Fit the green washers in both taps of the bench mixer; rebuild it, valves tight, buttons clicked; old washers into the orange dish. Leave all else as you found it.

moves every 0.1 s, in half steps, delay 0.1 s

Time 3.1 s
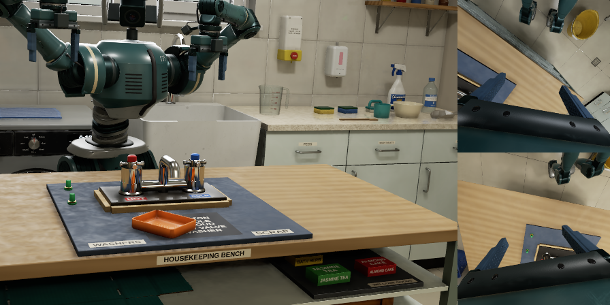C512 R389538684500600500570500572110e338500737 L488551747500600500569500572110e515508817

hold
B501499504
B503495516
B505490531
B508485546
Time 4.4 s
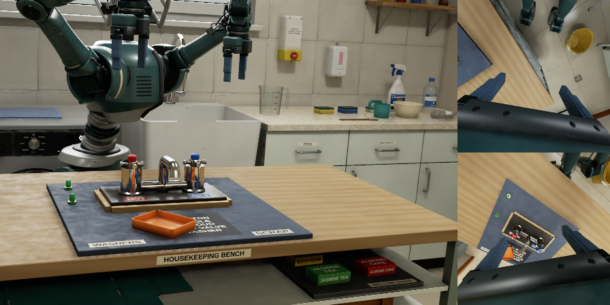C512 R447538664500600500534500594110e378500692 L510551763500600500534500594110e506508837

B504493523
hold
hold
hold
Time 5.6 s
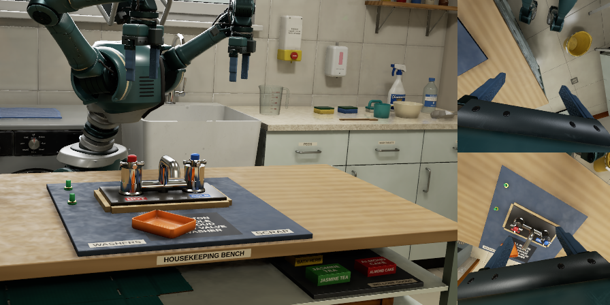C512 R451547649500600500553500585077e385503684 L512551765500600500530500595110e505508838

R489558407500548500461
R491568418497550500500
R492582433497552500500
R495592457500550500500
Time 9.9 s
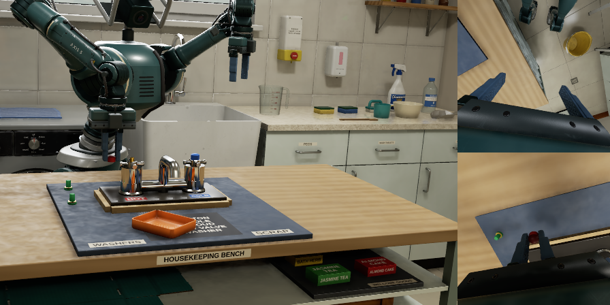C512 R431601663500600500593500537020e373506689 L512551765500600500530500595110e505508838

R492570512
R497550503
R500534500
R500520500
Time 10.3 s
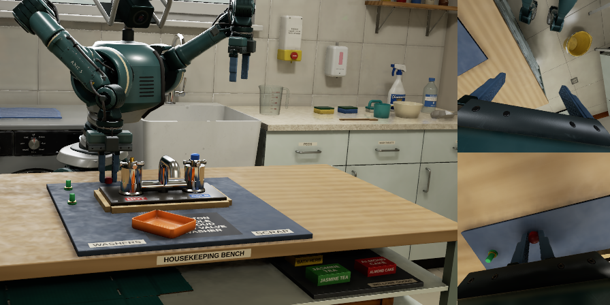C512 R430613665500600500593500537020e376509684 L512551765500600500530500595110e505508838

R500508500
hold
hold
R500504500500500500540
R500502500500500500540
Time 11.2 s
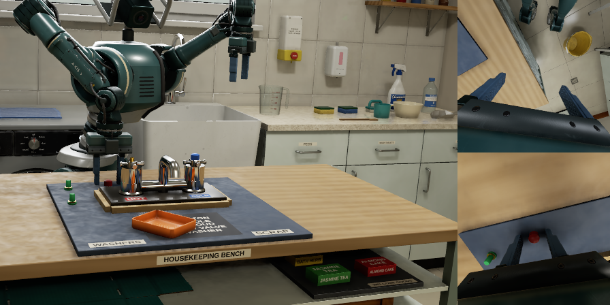C512 R430611665500600500593500537055e376508685 L512551765500600500530500595110e505508838

R511420482e482480528
R521410463e487490516
R535422439e506504492
R544440423e526516469
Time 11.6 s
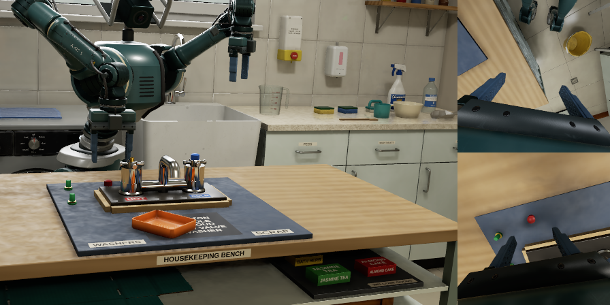C512 R435593657500600500593500537073e374506688 L512551765500600500530500595110e505508838

R549450413e539522459
R551454412500498500500e547526457
R550460410e554528456
R548472414e560528459
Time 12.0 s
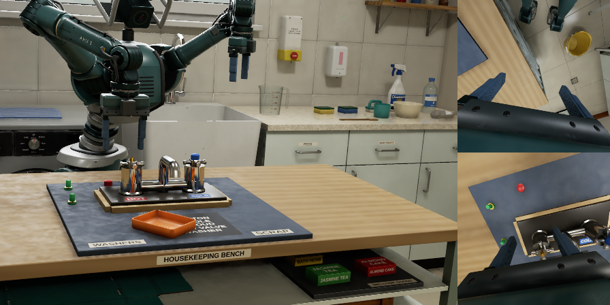C512 R446583638499600500593500538073e384511678 L512551765500600500530500595110e505508838

R533514440499500498500e544528468
R518552472
R507554489
R500536497
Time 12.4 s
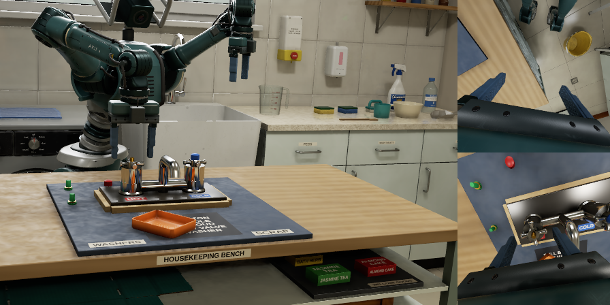C512 R450590630500600500593500537073e391517673 L512551765500600500530500595110e505508838

R498518501
R500506500
hold
hold
R500500500500500500460
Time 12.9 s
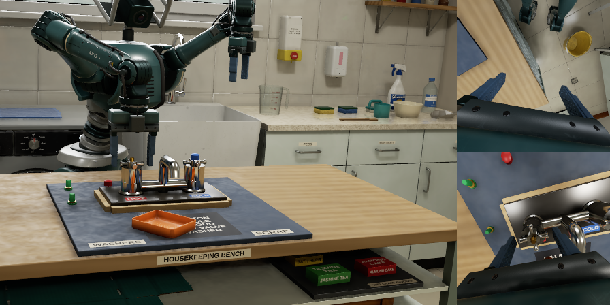C512 R450592630500600500593500538073e391518672 L512551765500600500530500595110e505508838

R500500500500500500460
R500500500500500500460
R500500500500500500460
R500500500500500500490
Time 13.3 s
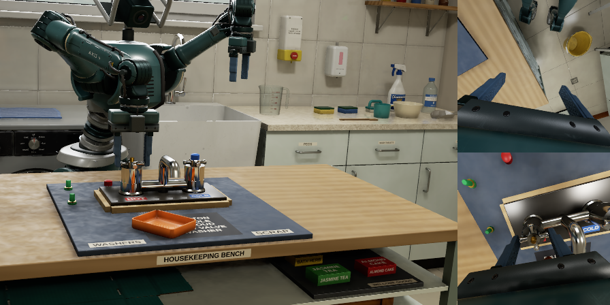C512 R450592630500600500593500538057e391518672 L512551765500600500530500595110e505508838

R500500500500500500490
R500496500500500500490
R500480500
R501460502
R502446506
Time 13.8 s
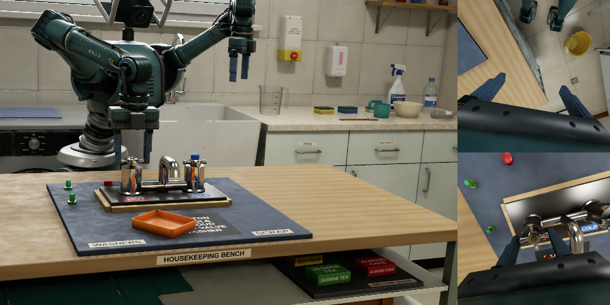C512 R450588630500600500593500537057e391517673 L512551765500600500530500595110e505508838

R510442515
R528462542e510470515
R547492570e519470516
R556512584e523476512
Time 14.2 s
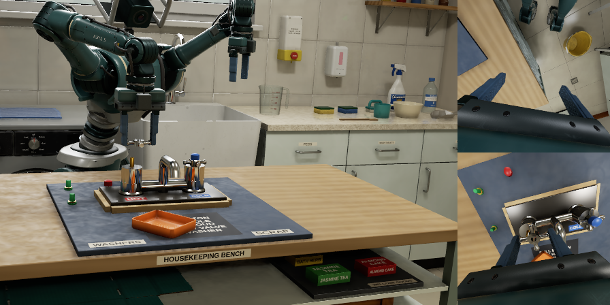C512 R456581638500600500593500538057e392511676 L512551765500600500530500595110e505508838

R559518584e528480508
R557520582
R556522584
R557524585
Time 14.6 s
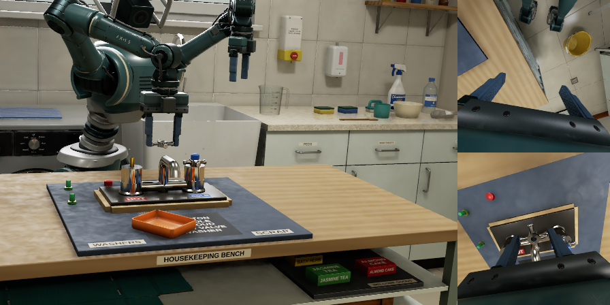C512 R468585657500600500593500538057e400507678 L512551765500600500530500595110e505508838

R557528582e556480510
R552542574500500500500e562488508
R545560564e556514492
R533580548e549528484
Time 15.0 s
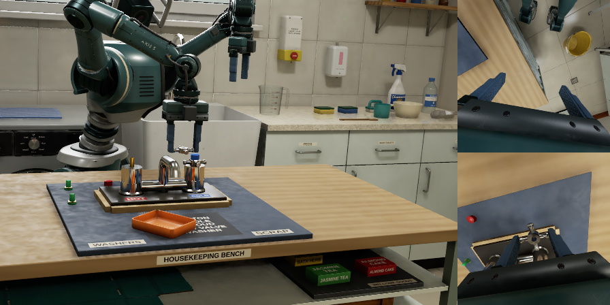C512 R479594673499600499593501538057e412505679 L512551765500600500530500595110e505508838

R521588527
R510578512
R503558503
R500540500
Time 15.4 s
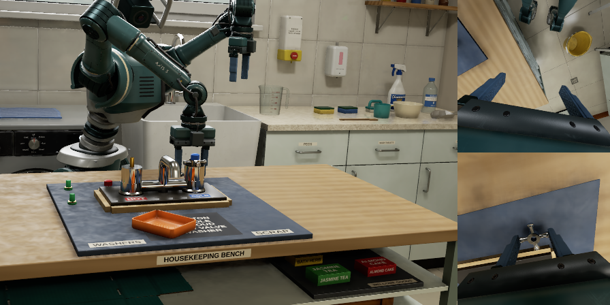C512 R482610678500600500593500538057e421511676 L512551765500600500530500595110e505508838

R499528498
hold
hold
hold
R502504499500500500512
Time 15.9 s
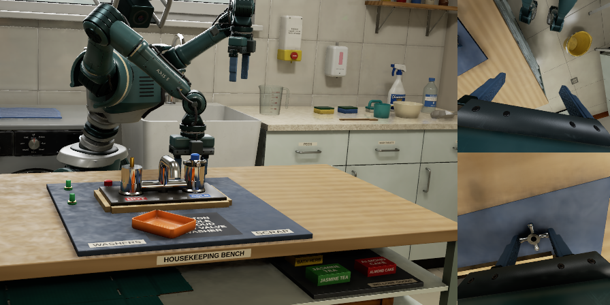C512 R482614678500600500593500537057e423512676 L512551765500600500530500595110e505508838

hold
hold
R500502500
R499486498
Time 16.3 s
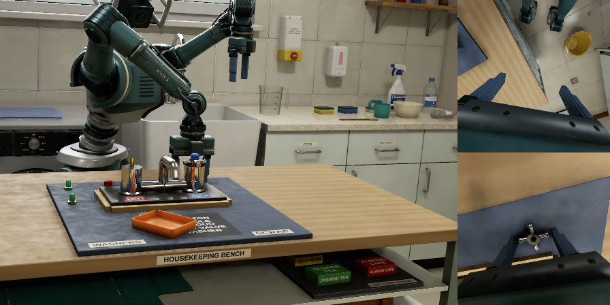C512 R482614677500600500593500537069e423512676 L512551765500600500530500595110e505508838

R499458498
R494432490
R481414474
R467420452e434484503
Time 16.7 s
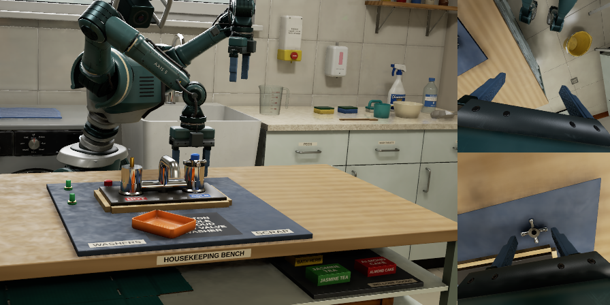C512 R481603676500600500593500538069e414509676 L512551765500600500530500595110e505508838

R454438431
R444456419
R440464414
R440466412
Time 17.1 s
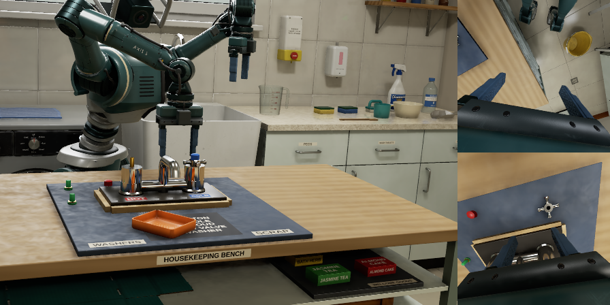C512 R471591660501600500593499538069e399511675 L512551765500600500530500595110e505508838

R440466412e457514500
R440466412e466510500
R440466412e473512499
R447488419e482516494
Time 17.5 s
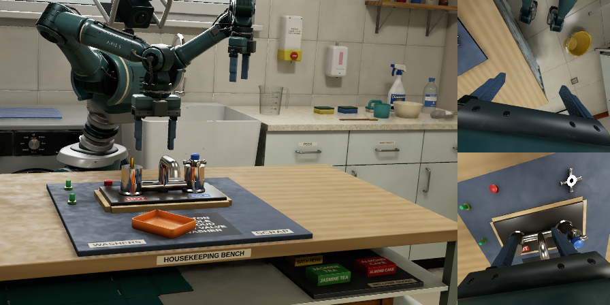C512 R458583641501600500593499538069e391514675 L512551765500600500530500595110e505508838

R458528436e490526488
R472558458e497530484
R487570482e501530486
R499562496e504524489
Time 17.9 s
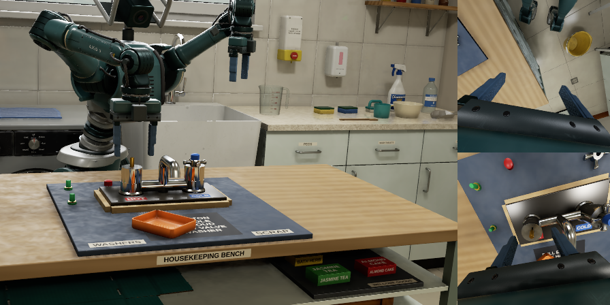C512 R450590630500600500593500537069e390520672 L512551765500600500530500595110e505508838

R501546502e503516492
R500526500
R500510500
hold
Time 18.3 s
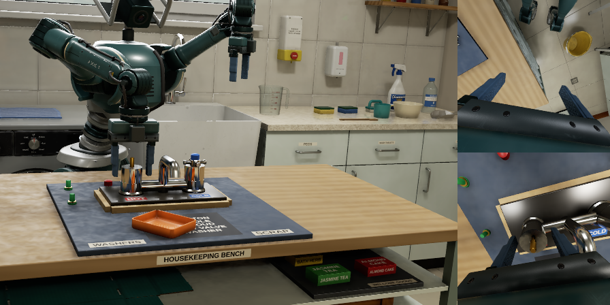C512 R450599630500600500593500538069e390523670 L512551765500600500530500595110e505508838

hold
R500500500500500500460
R500500500500500500460
R500500500500500500460
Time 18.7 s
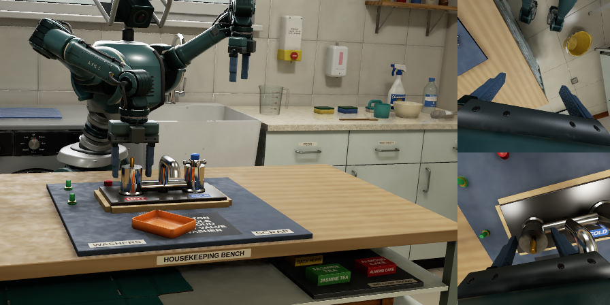C512 R450599630500600500593500537059e390523670 L512551765500600500530500595110e505508838

R500500500500500500460
R500500500500500500460
R500500500500500500490
R500496500500500500490
R500478500500500500490
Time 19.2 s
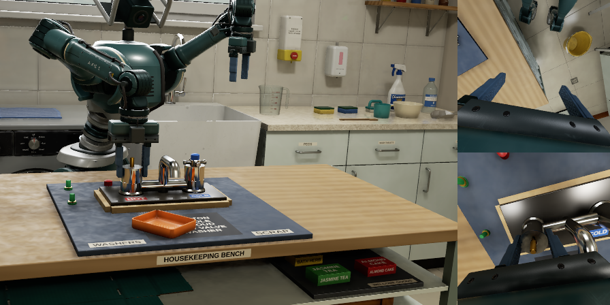C512 R450599630500600500593500537048e390523670 L512551765500600500530500595110e505508838

R500456500
R500440500
R501432502
R501428504e500470516
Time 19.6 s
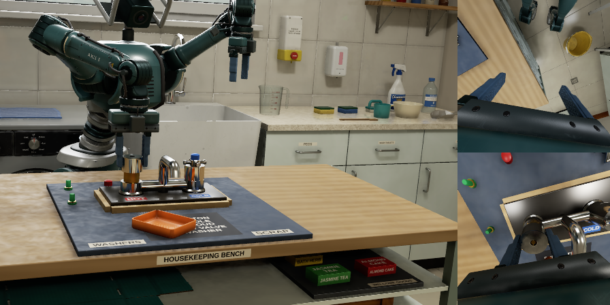C512 R450589630500600500593500537048e389519672 L512551765500600500530500595110e505508838

R503428513e500466518
R510446542e491468521
R516476571e484472521
R519508587e484480519
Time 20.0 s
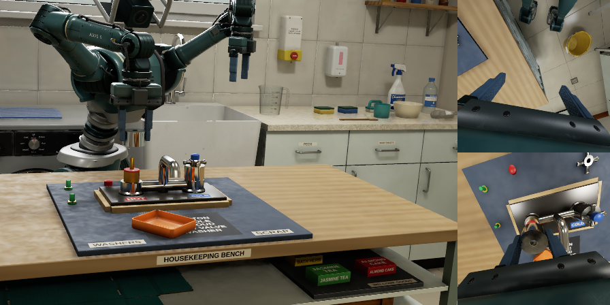C512 R452576636500600499593500538048e388512677 L512551765500600500530500595110e505508838

R520532591e488488513
R520544588e494492508
R519550584e503494503
R517562575e510500497
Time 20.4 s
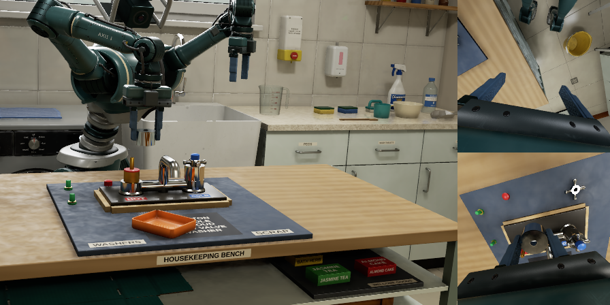C512 R456583655500600499593501538048e387509679 L512551765500600500530500595110e505508838

R515574561e519508489
R511586543e523518480
R506590526e527524477
R502574511
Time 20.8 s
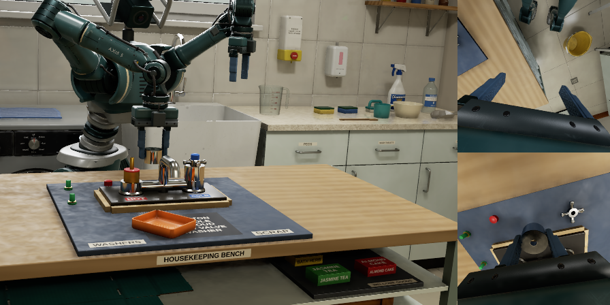C512 R459600667500600500593500538048e392513675 L512551765500600500530500595110e505508838

R500554503
R500538500
R500526500
R500512500
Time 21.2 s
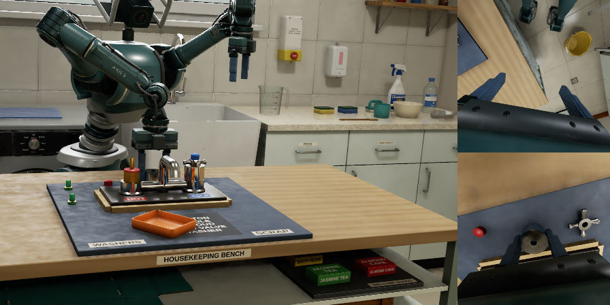C512 R459611668500600500593500538048e395517672 L512551765500600500530500595110e505508838

hold
hold
R500500500
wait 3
R500500500500500500512
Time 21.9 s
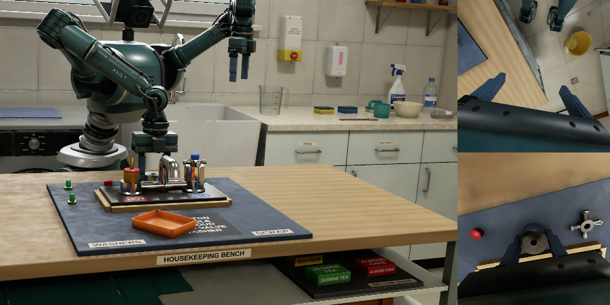C512 R459611668500600500593500538048e395517672 L512551765500600500530500595110e505508838

hold
hold
hold
hold
